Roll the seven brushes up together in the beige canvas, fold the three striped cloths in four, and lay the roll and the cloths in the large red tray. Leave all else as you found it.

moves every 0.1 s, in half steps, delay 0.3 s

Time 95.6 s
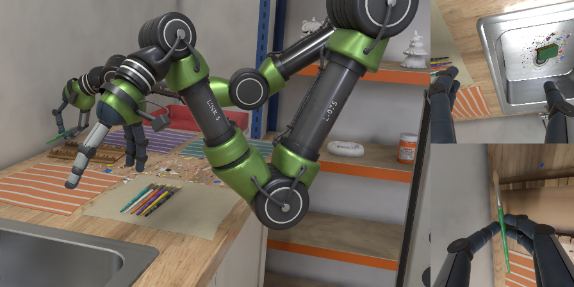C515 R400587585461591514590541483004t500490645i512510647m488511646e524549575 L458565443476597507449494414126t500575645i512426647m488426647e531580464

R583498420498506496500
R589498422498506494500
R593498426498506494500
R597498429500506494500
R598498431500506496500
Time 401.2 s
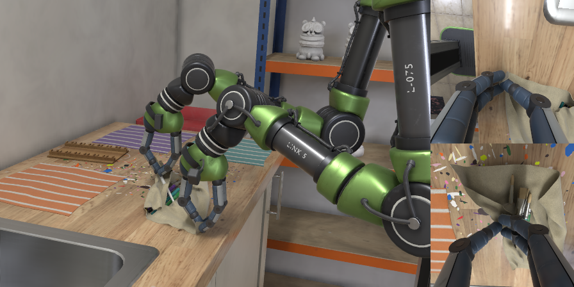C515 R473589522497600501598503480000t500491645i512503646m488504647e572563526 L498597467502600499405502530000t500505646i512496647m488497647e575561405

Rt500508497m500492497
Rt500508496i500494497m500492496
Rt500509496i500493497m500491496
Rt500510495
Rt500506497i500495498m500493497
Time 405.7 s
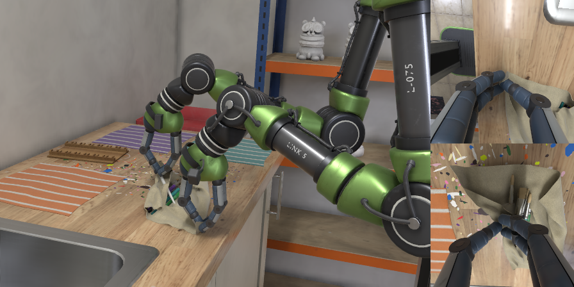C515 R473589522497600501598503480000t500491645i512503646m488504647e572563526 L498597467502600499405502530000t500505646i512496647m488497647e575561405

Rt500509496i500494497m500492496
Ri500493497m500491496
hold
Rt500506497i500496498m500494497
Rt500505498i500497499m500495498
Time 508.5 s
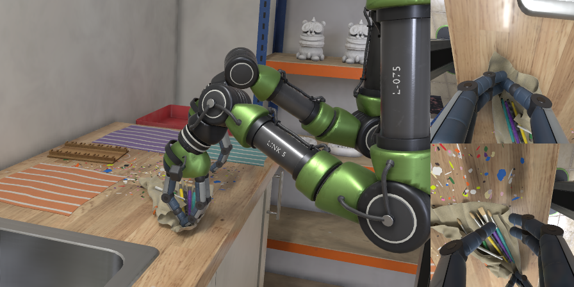C515 R499587523502600500596498473021t500481645i512519647m488519646e593565529 L490597471502600499405502530000t500506646i512499646m488496647e568563412

R504538496
R502528498
R502520500
hold
hold
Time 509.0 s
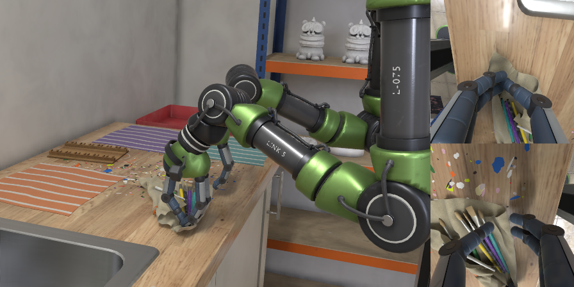C515 R500595520502600499597498478024t500479645i512520647m488520647e597565529 L490597472502600499405502530000t500506646i512499646m488496647e568563412

hold
hold
hold
Rt500504500i500495500m500496500
Rt500505500m500495500
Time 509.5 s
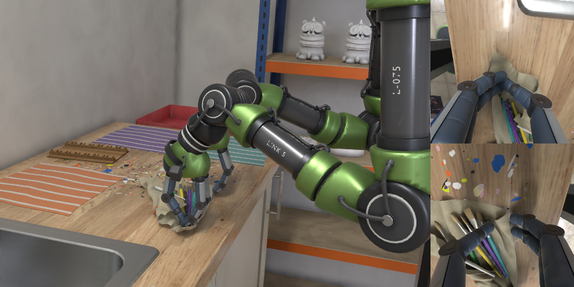C515 R500597520502600499597498478024t500479645i512520647m488520647e598565530 L490597472502600499405502530000t500506646i512499646m488496647e568563412

Rt500505500i500495500
Rt500505500i500494500m500495500
Rt500505500i500495500m500495500
Rt500505500i500494500m500495500
Rt500505500i500494500m500495500
Rt500505500i500494500m500495500
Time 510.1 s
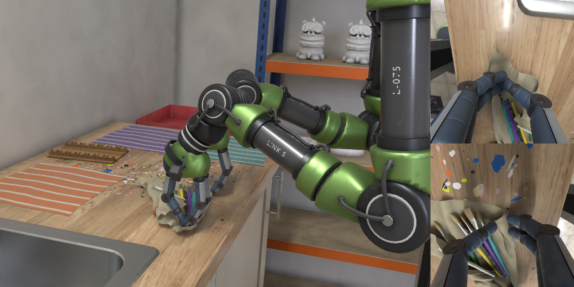C515 R500597520502600499597498478015t500484645i512515647m488516647e598565530 L490597472502600499405502530000t500506646i512499646m488496647e568563412

Rt500505500i500494500m500495500
Rt500505500i500494500m500495500
Rt500505500i500494500m500495500
Rt500506500m500494500
Rt500504499m500494499
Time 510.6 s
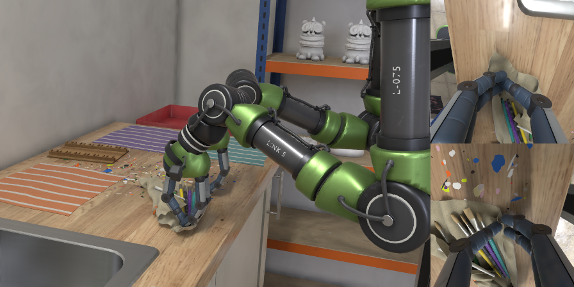C515 R500597520502600499597498478000t500491646i512506647m488508647e598565530 L490597472502600499405502530000t500506646i512499646m488496647e568563412

Rt500507497i500493497m500495498
Rt500511495i500490495m500492496
R502500498t500513494i500488494m500490495
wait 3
R502496500t500514493i500487494m500489495
R504492500t500520490i500483492m500485493
R504486502t500520489i500482491
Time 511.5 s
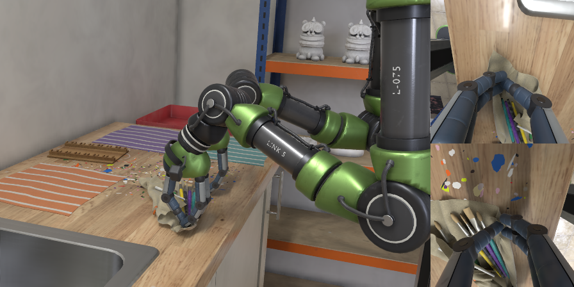C515 R500598520502600499597498478000t500493647i512505648m488505647e598565530 L490597472502600499405502530000t500506646i512499646m488496647e568563412

R506482502t500520489
R506480502
R506480500
R504482500
R504486500
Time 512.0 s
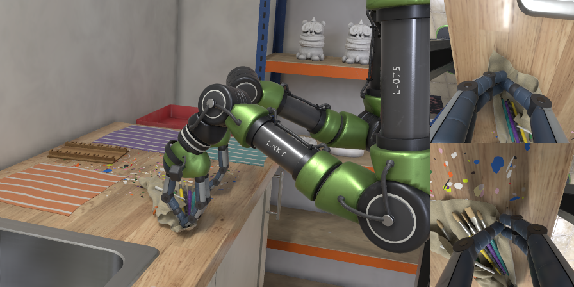C515 R500596520502600499597498478000t500494646i512504648m488504647e598565529 L490597471502600499405502530000t500506646i512499646m488496647e568563412

R502490500
hold
hold
hold
R502494500 L500492500
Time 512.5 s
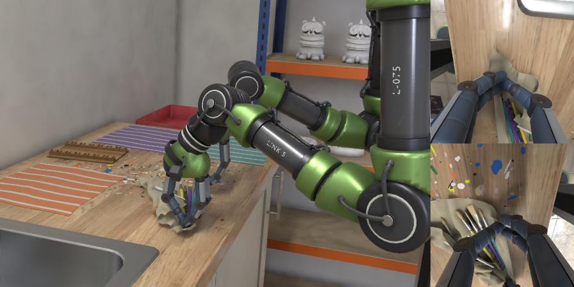C515 R501593520502600499597498478000t500494646i512504648m488504647e598565529 L490597472502600499405502530000t500506646i512499646m488496647e568563412

R502492500500502500500 L498484500
R502488500 L494474502
R500484500502504502500 L494468502
R500480500502504502500 L492462505500500502500
R500478500 L490458505
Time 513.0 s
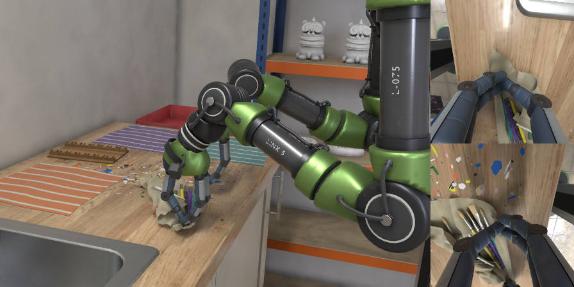C515 R501592520502600499597498477000t500494646i512504648m488504647e597565529 L489596472502600499405502530000t500506646i512499646m488496647e568564412

R500478500500504500500 L490456505
R500478500500506500500 L488454505
R500478500500506502500 L488454505
R500478500500506502500 L490454505500500502500
R500478500 L490456505
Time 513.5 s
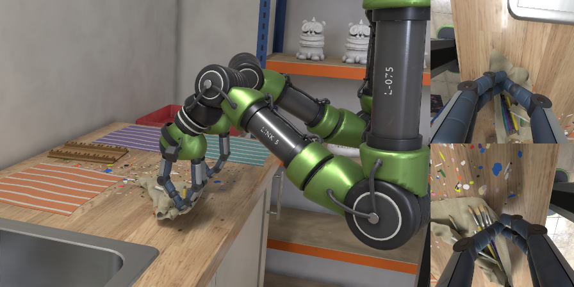C515 R500588520501600500597499475000t500494646i512504648m488504647e596565529 L487589472501600499405501530000t500506646i512499646m488496647e565564415

R500480500500504500500 L492460503
R500482500500504500500 L494466502
R500486500 L494472502
hold
hold
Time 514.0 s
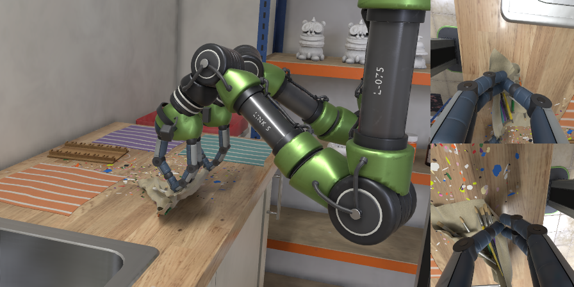C515 R500584521500600500596500471000t500494646i512504648m488504647e594565529 L485579474500600500405500530000t500506646i512499646m488496647e560565420

R502498500 L502496500
R502498500
hold
hold
hold
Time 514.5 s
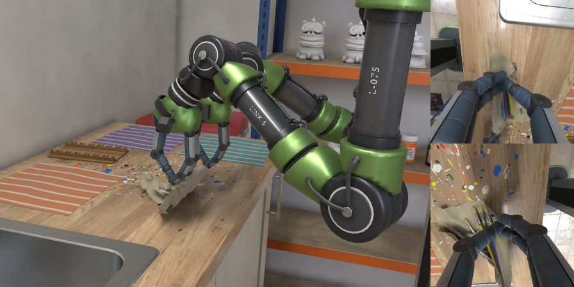C515 R500582521500600500596499470000t500494646i512504648m488504647e593565529 L484576474500600500405500530000t500506646i512499646m488496647e557565422

hold
hold
hold
R498492500 L500494500
R496484502 L496490500
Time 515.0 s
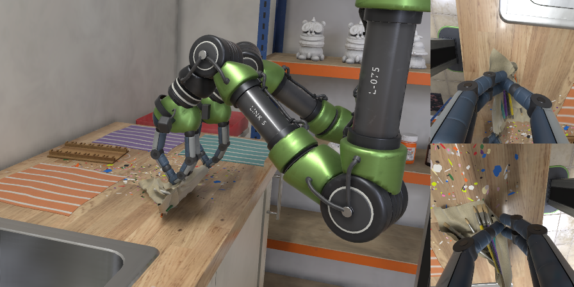C515 R500582521500600500596499470000t500494646i512504648m488504647e593565529 L484576474500600499405500530000t500506646i512499646m488496647e557565422

R492478503 L492486503
R490474503 L490484503
R488472503 L490482503
R486468505 L490482503
R488468505 L490480503
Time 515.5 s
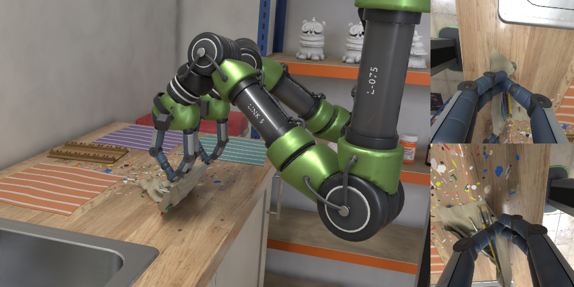C515 R499580521500600500595500470000t500494646i512504648m488504647e591565528 L483575474500600500405500530000t500506646i512499646m488496647e556565422

R488466505 L490480505
R488468503 L490480505
R486468503 L490482503
R488470503 L490482503
R490472505 L492484503
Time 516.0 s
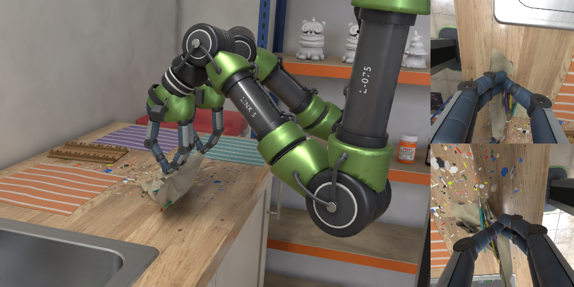C515 R496574522500600499596499470000t500494646i512504648m488504647e585565527 L480571475500600500405500530000t500506646i512499646m488496647e553565425

R492476505 L494486502
R494482502 L496488502
R496488500
hold
hold
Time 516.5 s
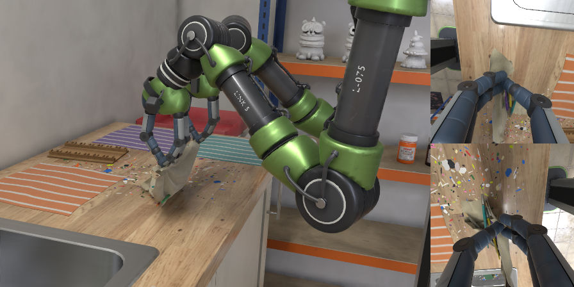C515 R493568523500600499595499470000t500494646i512504648m488504647e579564527 L478568476500600500405500530000t500506646i512499646m488496647e549565428

R502498500 L502498498
hold
hold
hold
hold
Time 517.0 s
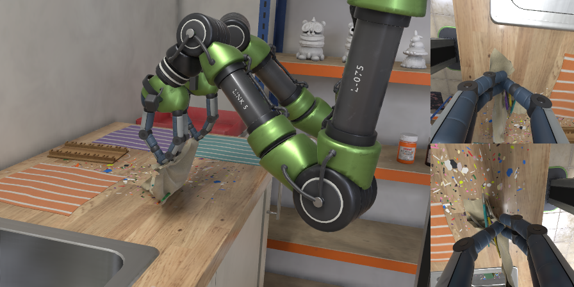C515 R493567523500600500596499470000t500494646i512504648m488504647e577564527 L478567476500600500405500530000t500506646i512499646m488496647e548564429

hold
R504494498 L504502498
R504490494 L504506496
R503484490 L506508494
R503482488 L507510491
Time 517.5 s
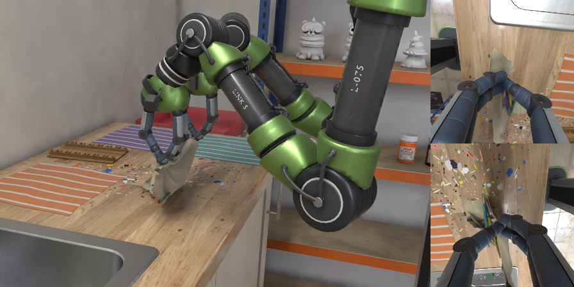C515 R492567523500600500595499470000t500494646i512504648m488504647e577564527 L478567476500600500405500530000t500506646i512499646m488496647e548564429

R503480488 L507512491
R503480488 L507512491
R505478488 L509514491
R505478488 L509514489
R505478488 L509512489
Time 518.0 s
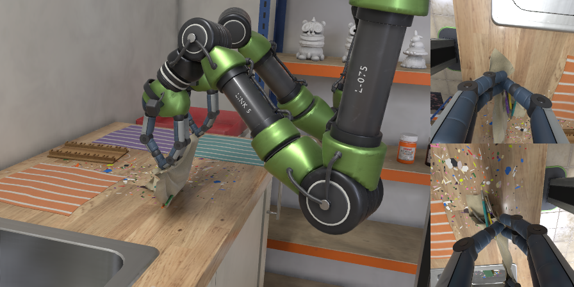C515 R493564521500600500595500470000t500494646i512504648m488504647e575564526 L479570474500600500405500530000t500506646i512499646m488496647e550565427

R503480488 L507512489
R503482488 L507512491
R503484490 L506510494
hold
L504502498
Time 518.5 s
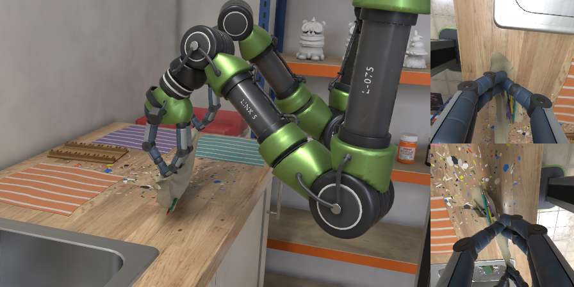C515 R493560518500600500595500470000t500494646i512504648m488504647e572563525 L480572472500600500405500530000t500506646i512499646m488496647e554565425

hold
hold
hold
hold
hold
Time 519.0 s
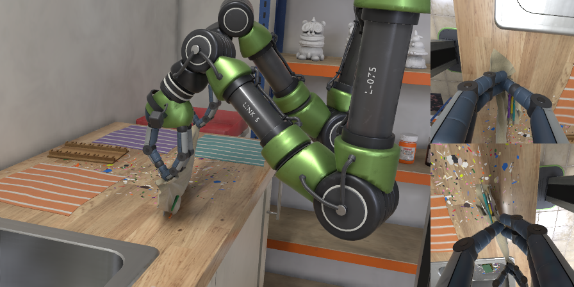C515 R493559517500600500595500470000t500494646i512504648m488504647e571563524 L480574472500600500405500530000t500506646i512499646m488496647e555565423

hold
R500498500500500502500 L498494502500500502500
R498496502 L494490502
R496496502502500502500 L490486505
R492496505502500502500 L486482505502500502500
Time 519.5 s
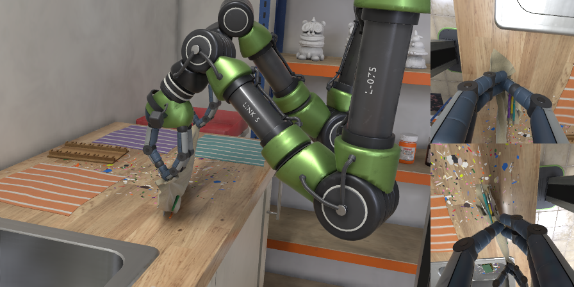C515 R493559517500600500595500470000t500494646i512504648m488504647e571563524 L480574472500600500405500530000t500506646i512499646m488496647e555565423

R492496505502500504500 L484480505
R492496507 L484480505502500504500
R492496507 L484480505
R492496507500500504500 L484480505500500504500
R492496505 L484480505
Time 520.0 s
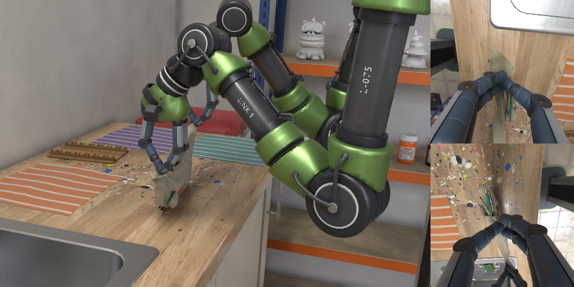C515 R492558518499600501596501470000t500494646i512504648m488504647e570563524 L478571473499600500405499530000t500506646i512499646m488496647e553565425

R492498505 L484480505
R490498505500500502500 L484480505500500504500
R490496505 L484480505
R492496505502500504500 L486482505
R494496504 L488484505
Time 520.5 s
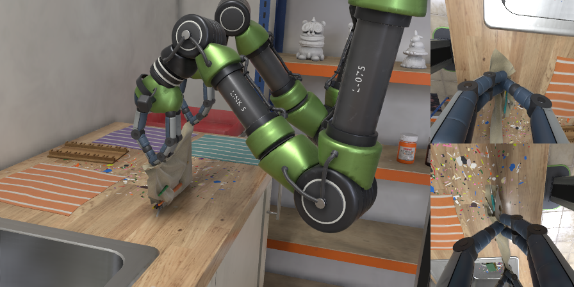C515 R490558519497600501595503470000t500494646i512504648m488504647e569563525 L474567474497600501405497530000t500506646i512499646m488496647e548565428

L494488502
hold
hold
hold
hold
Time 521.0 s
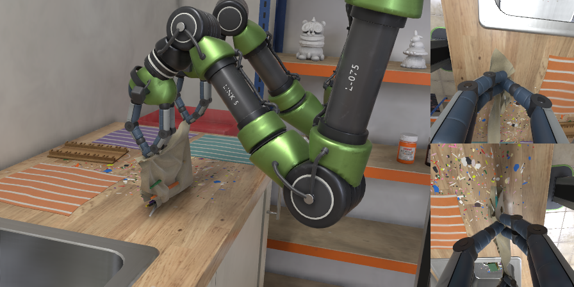C515 R488557520495600502595505470000t500494646i512504648m488504647e568562525 L471564475496600501405496530000t500506646i512499646m488496647e545564431

hold
hold
hold
hold
hold
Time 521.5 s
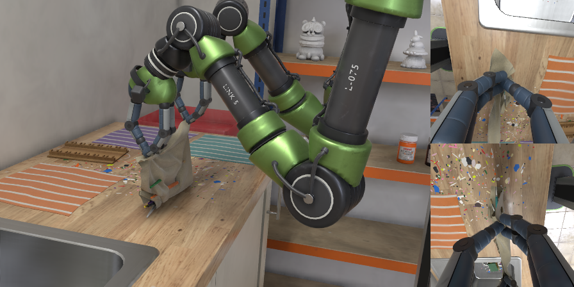C515 R488557520495600502595505470000t500494646i512504648m488504647e568562525 L471564475496600501405496530000t500506646i512499646m488496647e545564431

hold
hold
hold
hold
hold
hold
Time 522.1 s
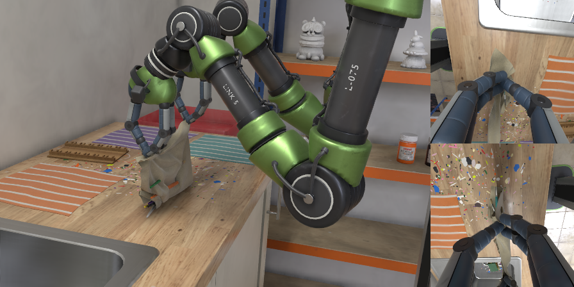C515 R488557520495600502595505470000t500494646i512504648m488504647e568562525 L471564475496600501405496530000t500506646i512499646m488496647e545564431

R510500497 L508500497
R516502497498500498500 L516504495
R524504494 L524506492
R530506492 L530508492500500498500
R535510490500500496500 L533510490500500496500
R537512489 L537514489
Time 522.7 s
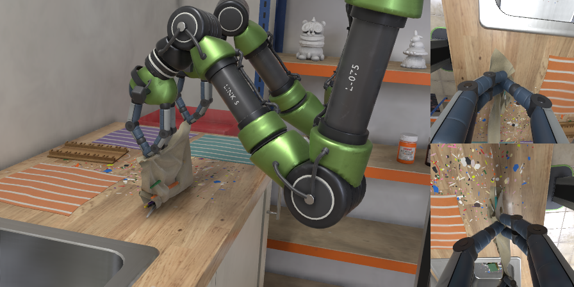C515 R489558520495600501595505470000t500494646i512504648m488504647e569563525 L472564474496600501405496530000t500506646i512499646m488496647e545564430

R541516489500500494500 L539518487498500494500
R541518489498500494500 L541520487
R543524489 L541522487498500494500
R541526489498500496500 L541524487
R539530489498500496500 L539528487500500494500
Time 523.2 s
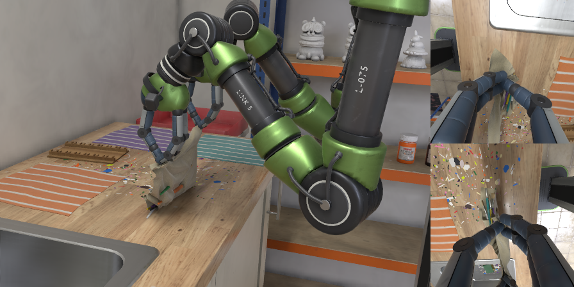C515 R495560518498600501595502470000t500494646i512504648m488504647e575564525 L478567473498600501405498530000t500506646i512499646m488496647e551565427

R537532489500500494500 L535528488
R536534492 L531528488500500496500
R534538492500500496500 L529530490498500496500
R530540492498500496500 L529532490498500496500
R528540492 L530532492498500496500
